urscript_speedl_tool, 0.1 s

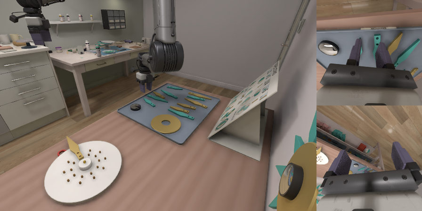R -576 131 831, 0 100 0, -23 0 97, 94. L -66 387 833, 0 100 0, 77 0 64, 34. Base. Camera 451, 1 52 86, 100 -2 0

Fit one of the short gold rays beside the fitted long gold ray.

speedl(in_tool([0.000, 0.000, 0.000, 0.00, 0.00, 0.00]), a=5) # right
rq_move(0) # right
speedl(in_tool([-0.053, 0.209, 0.074, 0.02, 0.00, 0.04]), a=5) # left
rq_move(161) # left
set_base([0.000, 0.000, 0.00])
